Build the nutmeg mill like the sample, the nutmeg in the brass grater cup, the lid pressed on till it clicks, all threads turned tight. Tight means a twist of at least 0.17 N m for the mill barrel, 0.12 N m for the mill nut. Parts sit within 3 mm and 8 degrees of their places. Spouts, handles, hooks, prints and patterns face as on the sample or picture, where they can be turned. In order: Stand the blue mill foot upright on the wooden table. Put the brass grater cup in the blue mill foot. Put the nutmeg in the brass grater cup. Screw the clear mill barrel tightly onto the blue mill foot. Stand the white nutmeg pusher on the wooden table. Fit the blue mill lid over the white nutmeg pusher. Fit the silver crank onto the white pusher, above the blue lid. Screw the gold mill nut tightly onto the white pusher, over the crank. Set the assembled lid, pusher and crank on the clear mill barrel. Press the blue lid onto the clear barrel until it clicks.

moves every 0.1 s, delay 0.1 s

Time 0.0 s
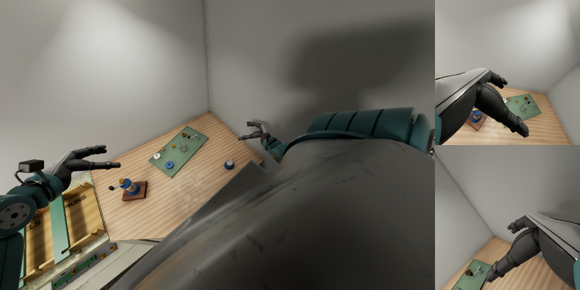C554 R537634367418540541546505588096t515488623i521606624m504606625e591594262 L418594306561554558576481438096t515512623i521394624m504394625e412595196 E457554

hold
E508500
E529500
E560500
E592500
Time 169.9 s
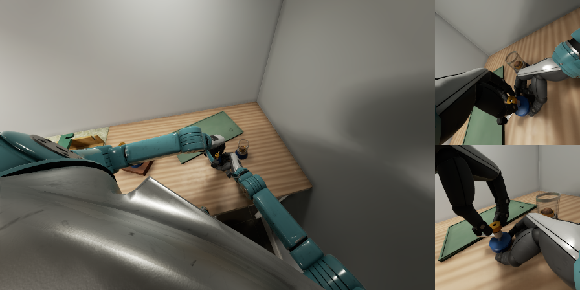C554 R503645331423558528534500594021t515521624i515569625m506545563e564603231 L502630331499600500428499431015t515470624i524440626m506440625e413586301 E530554

L499501500499550500500
L500501501499548500500
L500501501499547499500
L500501501499548499500
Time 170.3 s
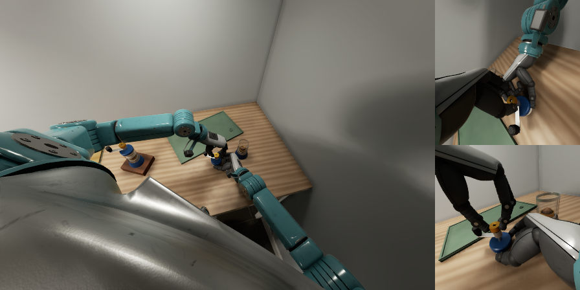C554 R503645331423558528535500594021t515521624i515569625m506545563e564603231 L502630331499600500400499496015t515470624i524440626m506440625e410573311 E530554

L500501501500549500500
L500501500500550500500
L500501500499551500500
L501501500499551501500
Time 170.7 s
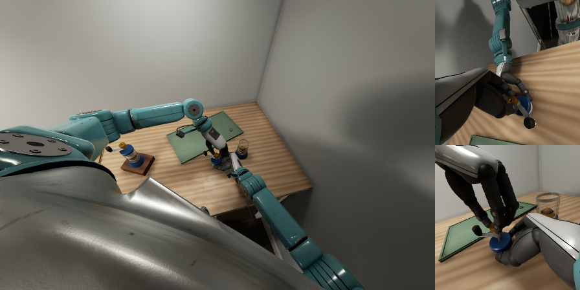C554 R503645331423558528535500594021t515522624i515570625m506545563e564603231 L502630332500600500423500564015t515470624i524440626m506440625e422574318 E530554

L501501500500551501500
L500501500500550501500
L500501500500547501500
L501501500500530501500
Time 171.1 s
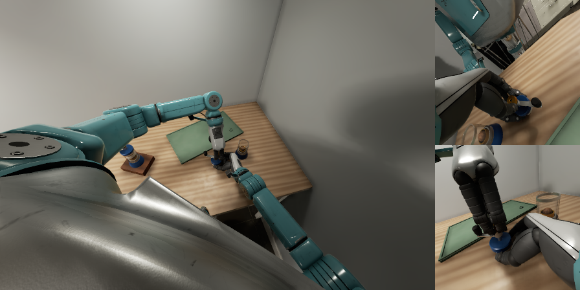C554 R503645331423558528535500594021t515522624i515570625m506545563e564603231 L502630332500600500485501599015t515470624i524439626m506440625e441574324 E530554

hold
L499501500501502501500
hold
hold
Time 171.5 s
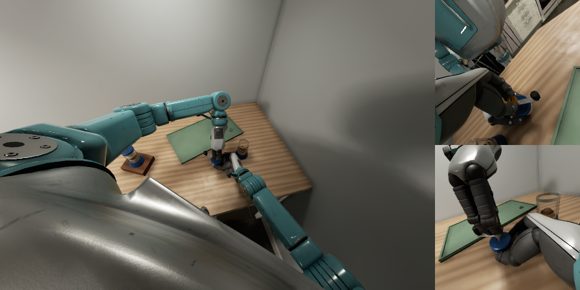C554 R503645331423558528535500594021t515522624i515570625m506545563e564603231 L502630332500600500495500600015t515470624i524439626m506440625e443573325 E530554

L501501499500522500500
L502501499500541500500t500488497i498508498m500505498e530486510
L502501500500531500500t500496499i499503499m500502499
L500501500500512500500t500501500i500499500m500499500
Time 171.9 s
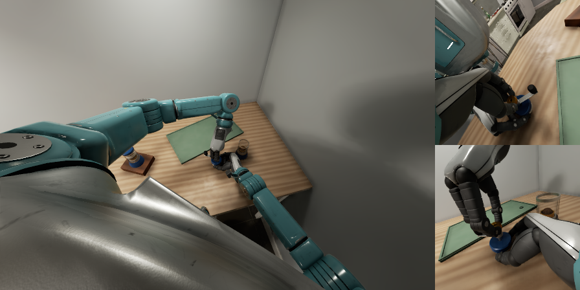C554 R503645331423558528535500594021t515522624i515570625m506545563e563603231 L502630331500600500532500595015t515470624i524439626m506440625e450570327 E530554

Lt500501500i500499500m500499500
L500501500t500502500i500498500m500498500
Lt500502500i500498500m500498500
Lt500505500i500494499m500493500
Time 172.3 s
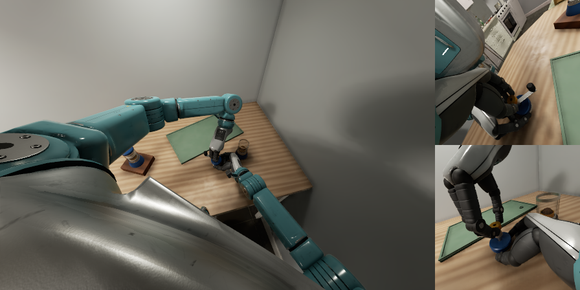C554 R503645331423558528535500594021t515522624i515570625m506545563e564603231 L502630331500600500534500594020t515472624i524436626m506438625e451570327 E530554

Lt500504500i499493499
Lt500502500
Li500499500
hold
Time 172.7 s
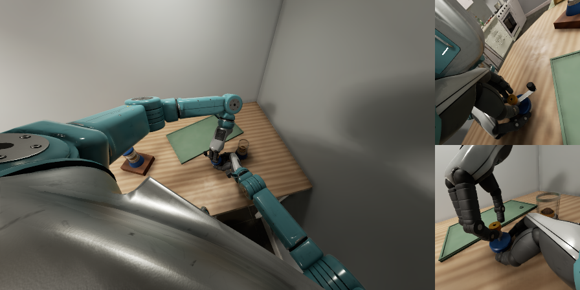C554 R503645331423558528534500594021t515522624i515570625m506545563e564603231 L502630331500600500534500594029t515475624i524431625m506431625e451570327 E530554

hold
L500500500500497500500i500501500
L500500500500479500500e486499500
L500500500500460500500
L499500500500451500500
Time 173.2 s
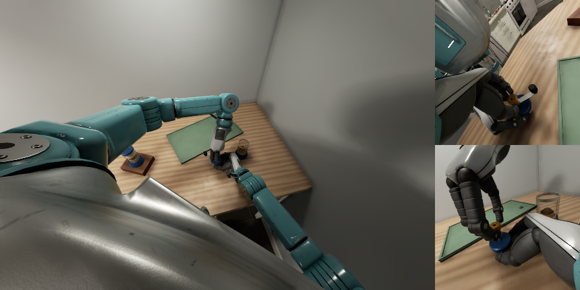C554 R503645331423558528534500594021t515522624i515570625m506545563e563603231 L502630331500600500504500600029t515475624i524432625m506431625e445570327 E530554

L499500500500450500500
L500499500500450500500
L500499500500449500500e455496488
L499500500500449500500
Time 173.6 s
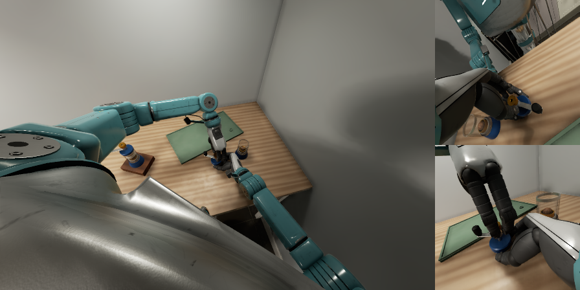C554 R503645331423558528534500594021t515522624i515570625m506545563e564603231 L502630331499600500435499576029t515475624i524432625m506431625e427570322 E530554

L499500500500450499500
L500500500501451499500
L500500499500452499500e472499482
L501499499500453499500e480516475
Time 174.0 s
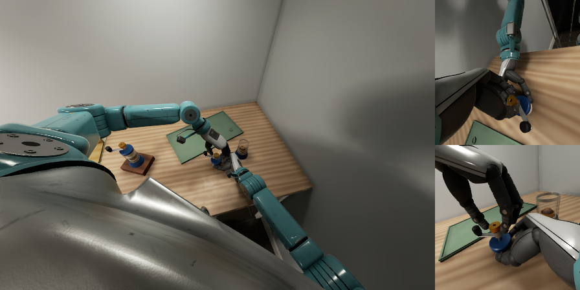C554 R503645331423558528534500594021t515522624i515570625m506545563e564603231 L502630331499600500401499512029t515475624i524432625m506431625e412568315 E530554

L500499499500452499500e488527471
L500500500500451500500
L500500501500450500500
L500500501501449500500
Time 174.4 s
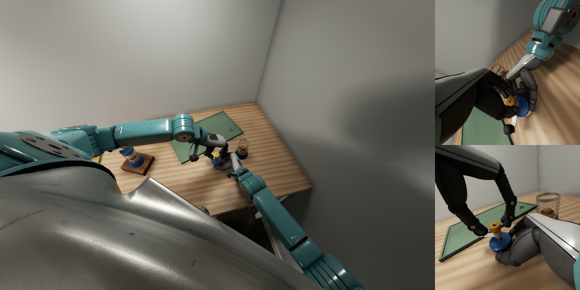C554 R503645331423558528534500594021t515522624i515570625m506545563e564603231 L502630331500600499417499444029t515475624i524432625m506431625e410580304 E530554

L500501501501448500500
L500501500500448501500
L500500500500449501500t500498500i500502500m500502500
L500500500500450501500t500495500i500505500m500505500
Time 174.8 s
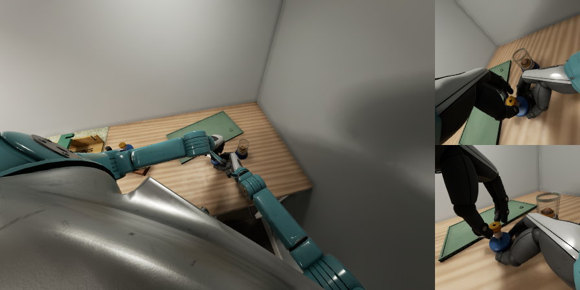C554 R503645331423558528534500594021t515522624i515570625m506545563e564603231 L502630331501600500479500402028t515475624i524432625m506432625e425597294 E530554

L500501499500453501500t500495500
L501501498500469501500t500495500i500505500m500505500
L501501498500488502500t500495500i500505500m500505500
Lt500500499i500505500m500505500
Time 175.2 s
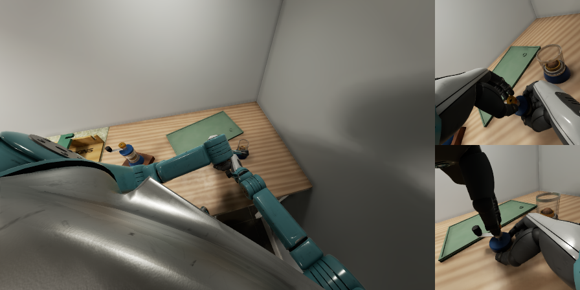C554 R503645331423558528535500594021t515522624i515570625m506545563e563603231 L502630331500600500525500403018t515470625i524437626m506437626e440604289 E530554

L501501500500501501500t500498500i500501500m500501500
L501502500499518500500t501492498i499503499m500503498
L500501500499540500500t502485496i499505498m500505497e456483514
L499501500500551500500t502483495i499507498m500507497
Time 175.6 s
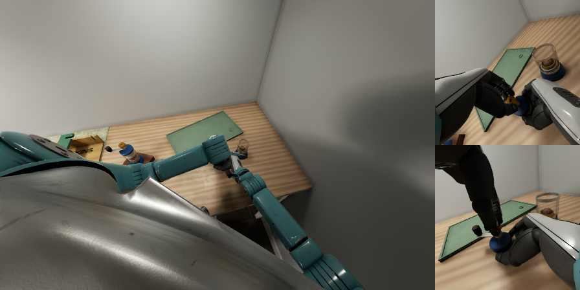C554 R503645331423558528534500594021t515522624i515570625m506545563e563603231 L502630331499600500497500400016t515470624i524439625m506438625e431601292 E530554

L500501499500554500500
L501500499499554500500t501484495m499507497
L500500500499554500500
L500501500499554499500i498507497
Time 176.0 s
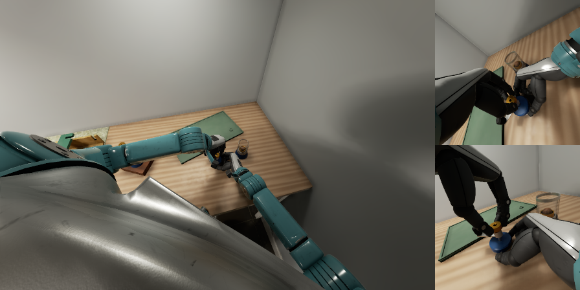C554 R503645331423558528535500594021t515522624i515570625m506545563e564603231 L502630331498600500426499432015t516468624i524439626m506438625e412585301 E530554

L500501500499553499500e486457529
L500501500499550499500e498459532
L500501501499546500500e508467530
L499501502499545500500
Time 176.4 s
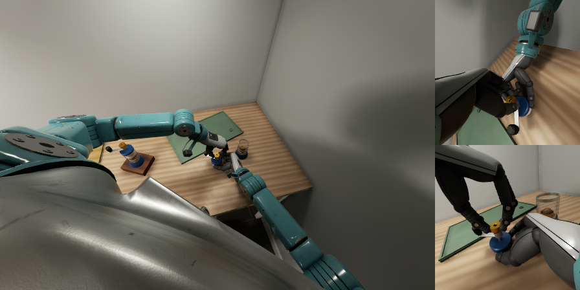C554 R503645331423558528535500594021t515522624i515570625m506545563e564603231 L502630331499600501400499500015t515469624i524439625m506438625e410569314 E530554

L500501502499548500500
L501501500499551499500
L501501500499553500500
L501501500500554500500
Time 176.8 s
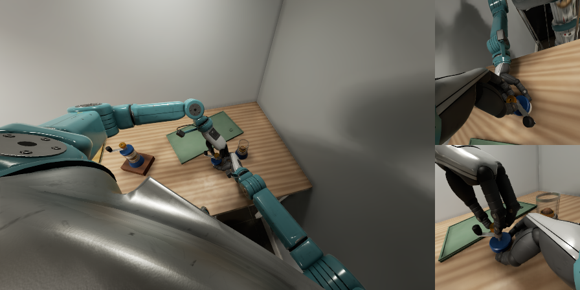C554 R503645331423558528535500594021t515522624i515570625m506545563e564603231 L502630331500600500426500567015t516469624i524439625m506439625e423570321 E530554

L502501500500554500500
L502501499499554501500e550497516
L501501499500555501500
L501501500500555501500t499484495m500506498
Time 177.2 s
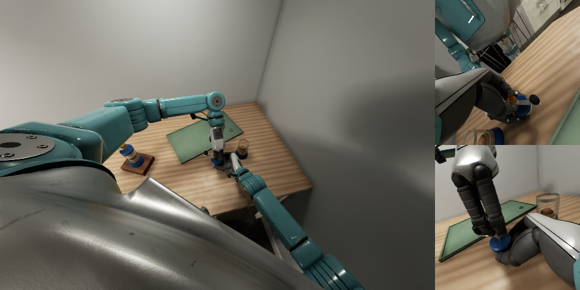C554 R503645331423558528535500594021t515522624i515570625m506545563e564603231 L502630331501600500497500600015t516468624i524439625m506439625e442569327 E530554

L501501499500554501500e541490507
L501501499500548501500e533482508
L500501500500528501500
hold
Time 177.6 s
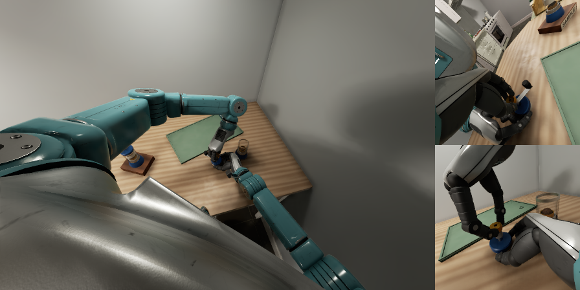C554 R503645331423558528535500594021t515522624i515570625m506545563e563603231 L502630331500600500557500582015t515468624i524439625m506438625e455564330 E530554

hold
hold
Rt504522494i503478493 Lt500490498i499505499m500505499
Rt504521495i503480494 Lt500498500i500501500m500501500
Rt503520495 Lt500501500i500499500m500499500
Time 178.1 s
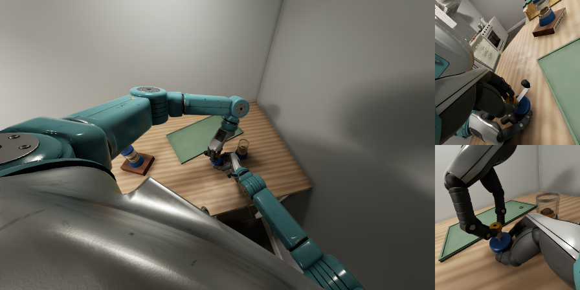C554 R503645331423558528534500594021t515521624i515570625m506545563e564603231 L502630331500600500558500582016t515469625i524439625m506438625e455564330 E530554

Rt502519496i502481495 Lt500501500i500498500m500498500
Lt500502500i500498500m500498500
Ri502482495 Lt500502500i500497500m500497500
Rt503518496 Lt500504500i500496500m500496500
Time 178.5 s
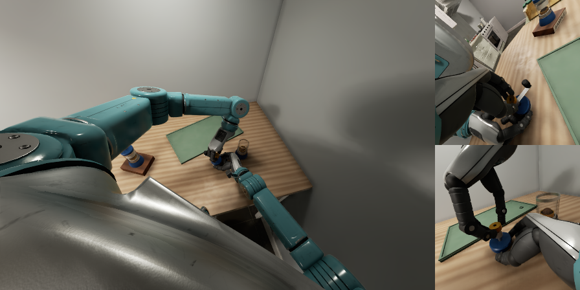C554 R503645331423558528534500594021t515521624i515570625m506545563e564603231 L502630331500600500558500582020t515471625i524436625m506435625e456564330 E530554

R500501500 Li500496500
Li500498500
Li500499500
hold
Re503498503
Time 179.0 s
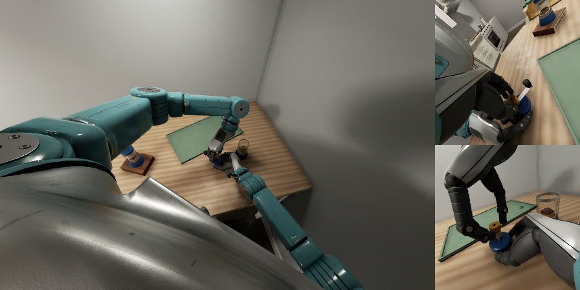C554 R503645331423558528534500594021t516521625i515570625m506545563e564603231 L502630331500600500558500582027t515474625i524433625m506432625e456564330 E530554

R500501500 L500500500500494500500i500499500
L500500500500474500500m501499500
L500500500500454500500e471502499
L499500501501446500500
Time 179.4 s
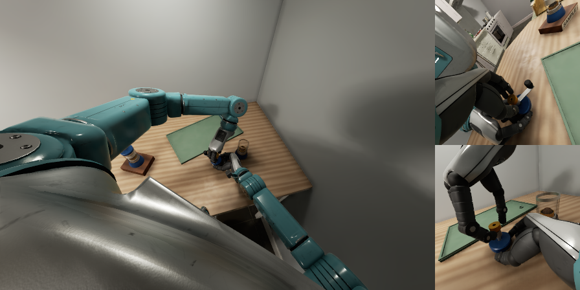C554 R503646331423558528534500594021t516521625i515569625m506545563e564603232 L502630331499600500535500594027t515474625i524432625m506432625e449565329 E530554

L500500501500446500500
L500499500500446499500
Rt501518496i502483495 L500499500500445499500e450497489
L499500500500445499500
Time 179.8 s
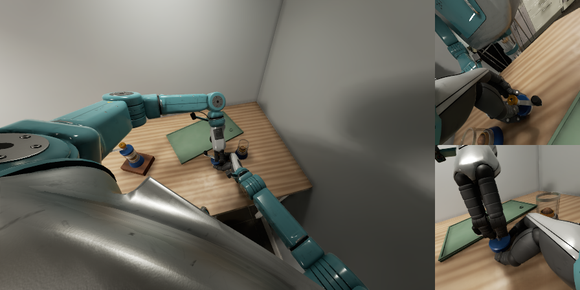C554 R503646331423558528534500594021t516521625i515569625m506545563e564603232 L502630331499600500455499590028t515474625i524432625m507431625e430566326 E530554

L500500500500447499500
L500499500500451499500
L500500499500455500500
L500500498500457500500
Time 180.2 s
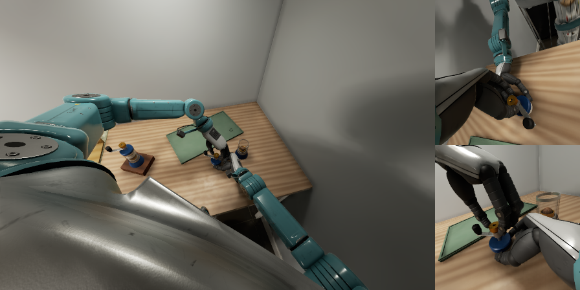C554 R503645331423558528534500594021t516521625i515569625m506545563e565603232 L502630331499600500406499534028t515474625i524432625m507431625e414562320 E530554

L501500498500458499500e482510483
L501499499500458499500e487527476
L500500500500453500500e494537472
L500500501501447500500
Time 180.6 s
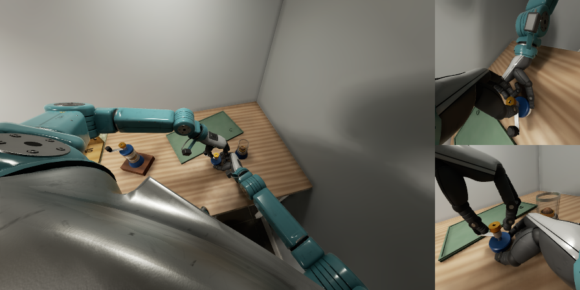C554 R503645331423558528534500594021t516521625i515569625m506545563e565603232 L502630330499600500404499472028t515474625i524432625m507431625e409571311 E530554

L500500502501444500500
L501499502501444500500
L500500501501445500500
L500501501501446500500t500496500i500503500m500504500
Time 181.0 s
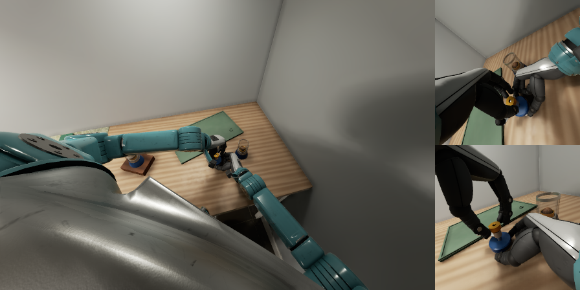C554 R503646331423558528534500594021t516521625i515569625m506545563e565603232 L502630331500600500455500411028t515474625i524432625m507431625e420590302 E530554

L500501500500448501500t500494500i500505500m500505500e553533484
Rt500518496 L501501499500455501500m500505500
L501500499500474502500t500495500i500505500m500506500
L501501499t501500500i500505500m500506500
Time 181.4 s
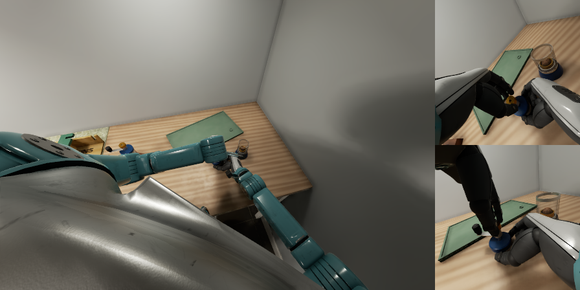C554 R503646331423558528534500594021t516521625i515569625m506545563e564603232 L502630331501600501522500403019t514470625i524436625m507435626e437600296 E530554

Li500505500m500501499
L501501500500505500500t501498499i499501500m499502499
L501501500500525500500t501489497i499502499m499505498
L500501500499544500500t501484495i499505498m499508497
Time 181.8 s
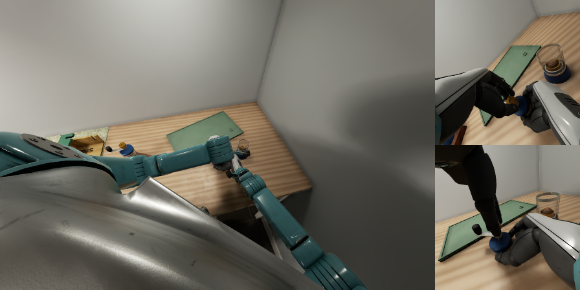C554 R503646331423558528534500594021t515521624i515569625m506545563e564603232 L502630331500600501518501402018t515471625i524439626m506437626e433598297 E530554

L499501499499552500500t501484496e447466519
L500500500500554500500t501484495i499506498m500508497
L501500500500554500500t501483495i498507498m500509497
L500501500499554500500t501482494
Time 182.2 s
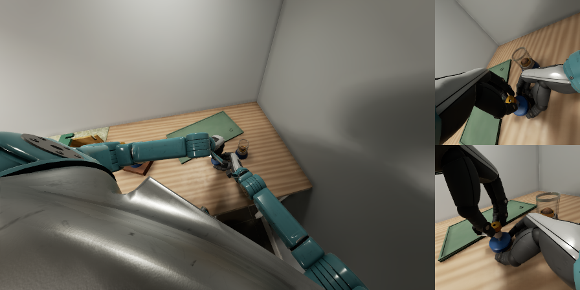C554 R503645331423558528535500594021t515521624i515570625m506545563e565603232 L502630331499600501444500417015t515469624i524439625m506438625e414583305 E530554

L500501500499553500500
L500501500499551499500e493459525
L500501500499546499500e503462527
L499501502499541500500
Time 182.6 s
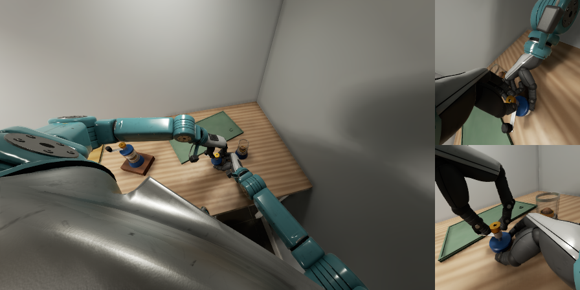C554 R503645331423558528535500594021t515521624i515569625m506545563e565603232 L502630331499600501402499479015t515468624i523439625m506438626e409566315 E530554

L500501502499541500500
L501501501499544500500
L501501501499547500500t500482494
L501501500500550500500e537506516
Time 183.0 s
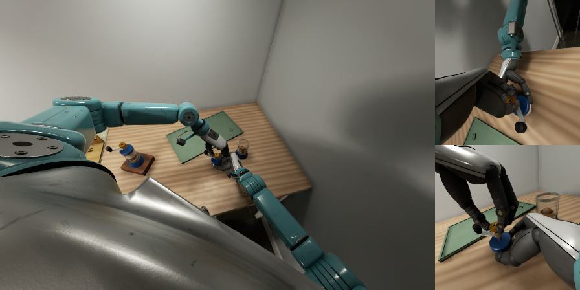C554 R503645331423558528535500594021t515521624i515570625m506545563e565603232 L502630331500600500409499541014t516469624i523439625m506438626e418565321 E530554

L501501500500553500500
L501501500500555501500
L502501500500555501500t499482494i499508497
L502502499500554501500e550497512
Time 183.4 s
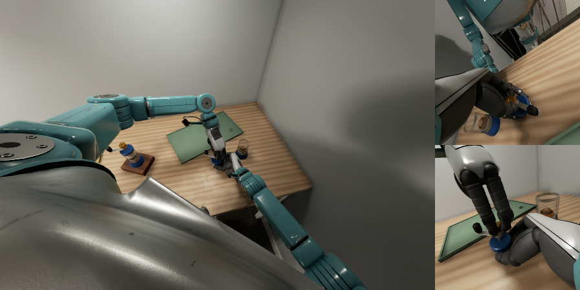C554 R503646331423558528535500594021t515521624i515570625m506545563e565603232 L502630331501600500464500593014t516468624i523439625m506438626e437567327 E530554

L501502499500554501500
L501501500500555501500
L501501500500551502500
L501501499501532502500t498483495
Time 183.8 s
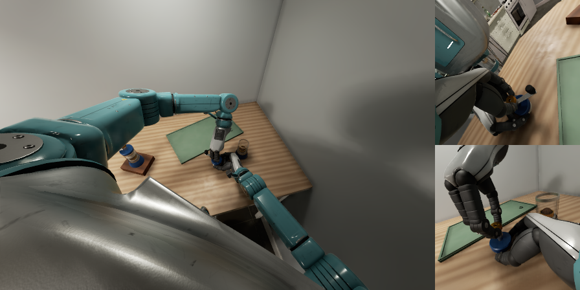C554 R503645331423558528535500594021t515521624i515569625m506545563e565603232 L502630331501600499541500591014t515468624i524440625m506438626e454565330 E530554

L501501499501512501500
hold
hold
L500500500500500500500
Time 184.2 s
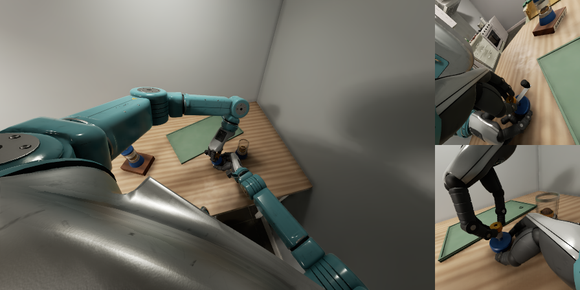C554 R503645331423558528535500594021t515521624i515569625m506545563e565603232 L502630331500600500558500582014t514469624i524440625m506438626e456564330 E530554

hold
hold
hold
L500500500
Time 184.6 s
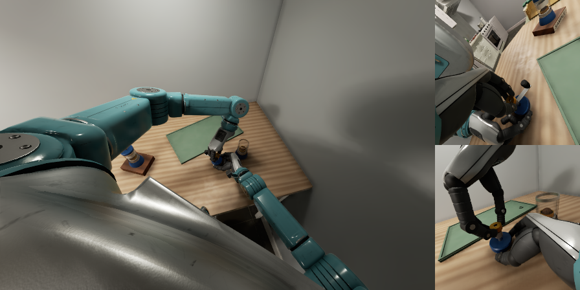C554 R503645331423558528535500594021t515521624i515569625m506545563e565603232 L502630331500600500557500582014t514469624i524440625m506438626e455565330 E530554

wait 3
Lt500483495i499506498
Lt500492498i499503499m500504498
L501501499t500501500i500499500m500500501
L501502499500501500500m500499500
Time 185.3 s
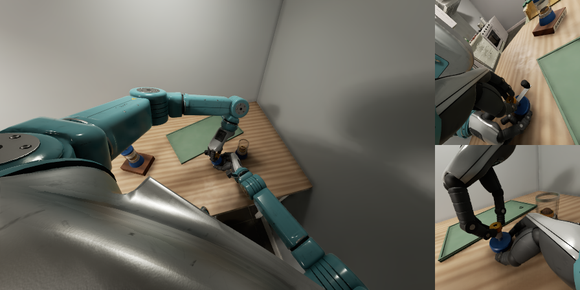C554 R503645331423558528535500594021t515521624i515569625m506545563e565603232 L502630331500600500557500582015t514469625i524439625m506438626e455565330 E530554

Lt500502500i500498500m500498500
Lt499502500i500498500m500498500
Rt499518496 Lt499503500i500497500m500496500
Lt500505500i500494500m500495500
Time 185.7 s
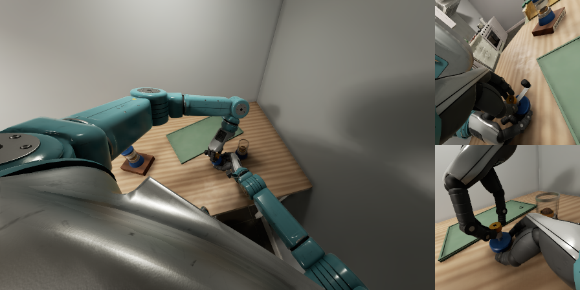C554 R503645331423558528535500594021t515521624i515570625m506545563e565603232 L502630331500600500558500581020t514472625i524437625m506436626e456565329 E530554

Lt501503500i499493500m500496499
Li500495500m500498499
Li500499500
hold
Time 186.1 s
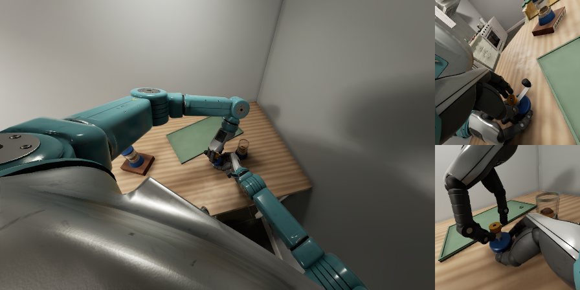C554 R503645331423558528535500594021t515521624i515570625m506545563e565603232 L502631331500600500558500581029t514475625i524430625m506431625e456565329 E530554

L500499500
L500499500500486500500i500501500
L500500501501464500500
L499501501500450500500
L499500500500446500500e460502496
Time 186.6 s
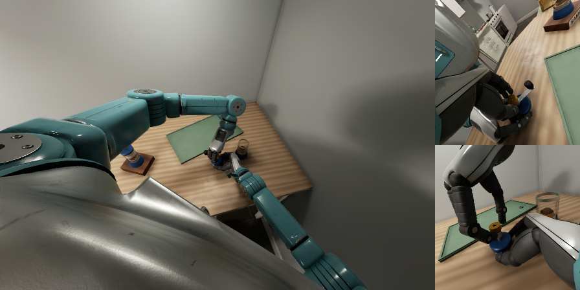C554 R503645331423558528535500594021t515521624i515570625m506545563e564603232 L502630331500600501527499596028t515475625i524432625m506431625e448567329 E530554

L499500500500445500500
L500500500500445499500
L500500500500446499500
L499499500500446499500e454493487
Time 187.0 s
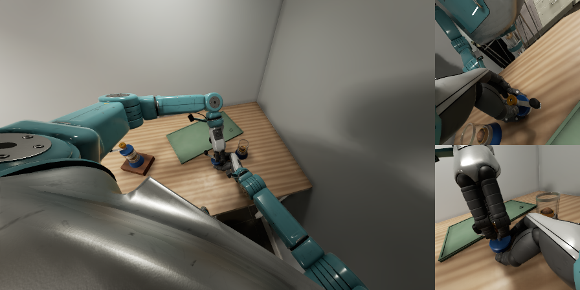C554 R503646331423558528535500594021t515521624i515570625m506545563e565603232 L502631331499600501448499585028t515475625i524432625m506431625e428567325 E530554

L499499500500448499500
L500500500500452499500
L500500499500455499500
L500500498500456499500e479505483
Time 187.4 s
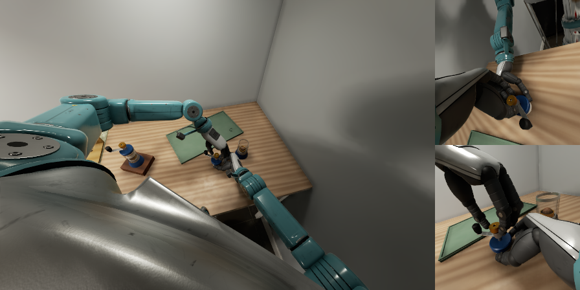C554 R503645331423558528535500594021t515521624i515570625m506545563e565603232 L502630331499600501404499527028t515475625i524432625m506431625e413563319 E530554

L501500498500456499500e484521477
L501500499500453500500e491534472
L500500501500449500500
L500500502501445500500
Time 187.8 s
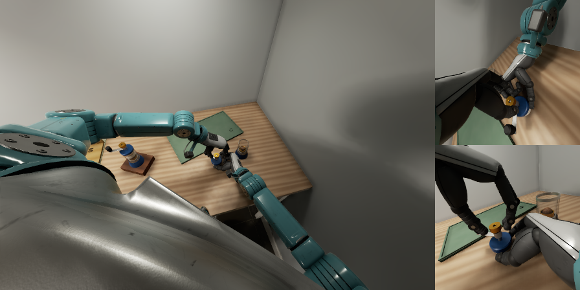C554 R503645331423558528535500594021t515521624i515570625m506545563e565603232 L502631330499600500408499461028t515475625i524432625m506431625e409575309 E530554

L500500502501444500500
L500500501501444500500
L500501501501445500500t501498500m500501500
L500501500500447500500t501494500i500504500m500505500
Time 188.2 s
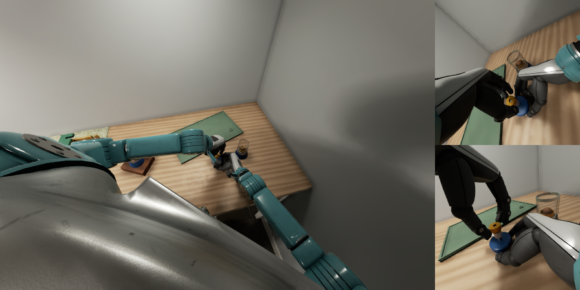C554 R503645331423558528535500594021t515521624i515570625m506545563e565603232 L502630331500600500466500406028t515475625i524432625m506431625e423593299 E530554

L500501499500451501500
L500501498500466502500t500494500i500504500m500505500
L501501499t500500499i500504500m500505500
L501501500500497501500i500504500m500505500
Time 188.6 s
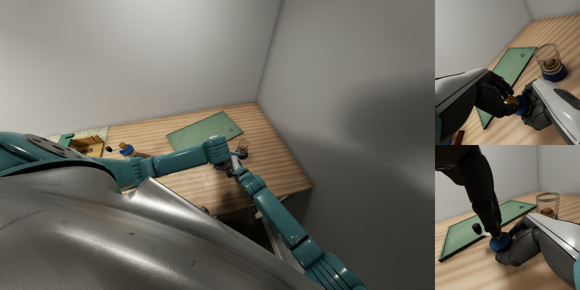C554 R503645331423558528535500594021t515521624i515570625m506545563e564603232 L502630331500600501525501403019t515470625i524436625m506436625e438601294 E530554

L500501500500501500500i500505500m500500499
Rt501518496 L501501500499517500500t501497500i499500500m500501500
L501501500499539501500t501489498i499502499m500503498e460481514
L500501500500552501500t501485496i499504498m500506498
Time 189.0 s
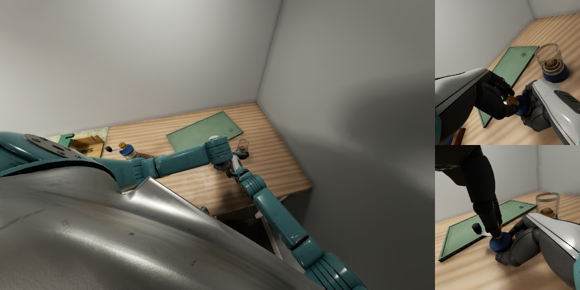C554 R503645331423558528535500594021t515521624i515570625m506545563e564603232 L502631331500600500508500400018t515471624i524438626m506438625e430598297 E530554

L500500499500556500500m500506497
L500500499499556499500t501486496i499506498m500507497
L500500500499556500500t501485496i499507498m500508497
L500500500499553500500
